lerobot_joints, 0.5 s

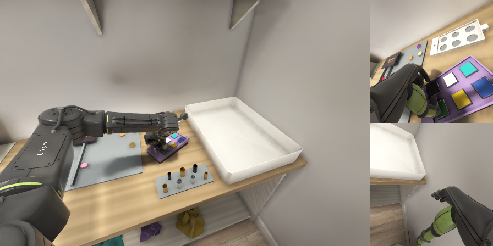R joints 86 82 -58 134 -100 88 -130, 379 -304 242, 0 0 -100, 100 0 0, 96, tips 15 -12 123, 21 106 124, 4 106 125, -13 107 122, -28 104 102. L joints 85 49 -101 97 53 -95 121, 511 340 27, -1 0 -100, -34 -94 0, 22, tips 16 -21 106, 17 -73 108, 6 -43 74, -10 -40 66, -21 -39 59. Torso joints 343. Base. Camera 102 33 546, 73 31 -61, 39 -92 0
{"right_j1.pos": 86.5, "right_j2.pos": 81.9, "right_j3.pos": -58.0, "right_j4.pos": 133.6, "right_j5.pos": -99.6, "right_j6.pos": 87.6, "right_j7.pos": -129.6, "right_grip.pos": 100, "right_thumb_x.pos": 14.9, "right_thumb_y.pos": -12.0, "right_thumb_z.pos": 123.1, "right_index_x.pos": 21.1, "right_index_y.pos": 105.7, "right_index_z.pos": 124.2, "right_middle_x.pos": 4.0, "right_middle_y.pos": 106.3, "right_middle_z.pos": 125.3, "right_ring_x.pos": -12.5, "right_ring_y.pos": 106.7, "right_ring_z.pos": 121.6, "right_little_x.pos": -28.1, "right_little_y.pos": 104.4, "right_little_z.pos": 102.2, "left_j1.pos": 84.9, "left_j2.pos": 49.1, "left_j3.pos": -101.0, "left_j4.pos": 96.8, "left_j5.pos": 53.3, "left_j6.pos": -95.2, "left_j7.pos": 121.2, "left_grip.pos": 23, "left_thumb_x.pos": 16.4, "left_thumb_y.pos": -20.9, "left_thumb_z.pos": 106.5, "left_index_x.pos": 16.7, "left_index_y.pos": -73.3, "left_index_z.pos": 107.5, "left_middle_x.pos": 6.3, "left_middle_y.pos": -43.2, "left_middle_z.pos": 74.0, "left_ring_x.pos": -9.8, "left_ring_y.pos": -40.2, "left_ring_z.pos": 65.8, "left_little_x.pos": -21.1, "left_little_y.pos": -38.7, "left_little_z.pos": 59.2, "t1.pos": 343.5, "forward.pos": 0.0, "left.pos": 0.0, "turn_left.pos": 0.0}

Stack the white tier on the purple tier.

{"right_j1.pos": 86.8, "right_j2.pos": 81.6, "right_j3.pos": -57.8, "right_j4.pos": 133.3, "right_j5.pos": -99.3, "right_j6.pos": 88.1, "right_j7.pos": -129.7, "right_grip.pos": 100, "right_thumb_x.pos": 14.9, "right_thumb_y.pos": -12.0, "right_thumb_z.pos": 123.1, "right_index_x.pos": 21.1, "right_index_y.pos": 105.6, "right_index_z.pos": 124.2, "right_middle_x.pos": 3.9, "right_middle_y.pos": 106.3, "right_middle_z.pos": 125.3, "right_ring_x.pos": -12.6, "right_ring_y.pos": 106.7, "right_ring_z.pos": 121.6, "right_little_x.pos": -28.2, "right_little_y.pos": 104.3, "right_little_z.pos": 102.2, "left_j1.pos": 88.8, "left_j2.pos": 49.7, "left_j3.pos": -102.2, "left_j4.pos": 97.9, "left_j5.pos": 55.8, "left_j6.pos": -96.4, "left_j7.pos": 120.4, "left_grip.pos": 24, "left_thumb_x.pos": 16.0, "left_thumb_y.pos": -20.4, "left_thumb_z.pos": 106.5, "left_index_x.pos": 16.4, "left_index_y.pos": -73.5, "left_index_z.pos": 107.3, "left_middle_x.pos": 6.3, "left_middle_y.pos": -43.0, "left_middle_z.pos": 74.1, "left_ring_x.pos": -10.0, "left_ring_y.pos": -39.8, "left_ring_z.pos": 66.1, "left_little_x.pos": -20.9, "left_little_y.pos": -38.9, "left_little_z.pos": 58.5, "t1.pos": 341.0, "forward.pos": -0.1, "left.pos": 0.1, "turn_left.pos": 0.0}
